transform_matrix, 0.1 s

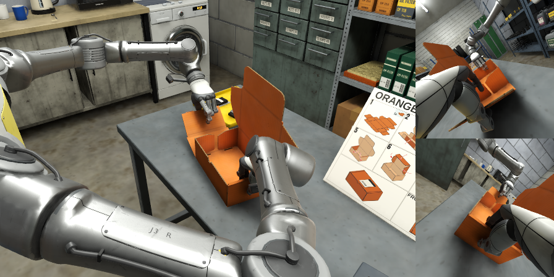R 608 -143 49, 5 22 -97, 13 97 22, 4, tips 17 39 134, 25 59 134, 6 58 134, -11 47 59. L 670 173 83, -5 -35 -94, 15 92 -35, 28, tips 15 -19 122, 17 -80 123, 7 -47 80, -11 -43 72. Base. Camera 155 -675 667, 44 71 -55, 84 -54 -3
right matrix: -0.990 0.132 0.047 0.608 0.139 0.966 0.218 -0.143 -0.016 0.222 -0.975 0.049; gripper: 0.004; thumb: 0.017 0.039 0.134; index: 0.025 0.059 0.134; middle: 0.006 0.058 0.134; ring: -0.011 0.047 0.059
left matrix: -0.987 0.151 -0.051 0.670 0.160 0.923 -0.349 0.173 -0.006 -0.353 -0.936 0.083; gripper: 0.028; thumb: 0.015 -0.019 0.122; index: 0.017 -0.080 0.123; middle: 0.007 -0.047 0.080; ring: -0.011 -0.043 0.072
base: 0.000 0.000 0.000

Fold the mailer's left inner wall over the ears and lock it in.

right matrix: -0.990 0.142 0.023 0.606 0.144 0.964 0.223 -0.142 0.009 0.224 -0.975 0.037; gripper: 0.000; thumb: 0.020 0.068 0.122; index: 0.023 0.047 0.129; middle: 0.006 0.046 0.128; ring: -0.011 0.047 0.060
left matrix: -0.987 0.151 -0.047 0.670 0.158 0.927 -0.341 0.172 -0.008 -0.344 -0.939 0.082; gripper: 0.025; thumb: 0.015 -0.022 0.122; index: 0.016 -0.080 0.123
base: 0.000 0.000 -0.001
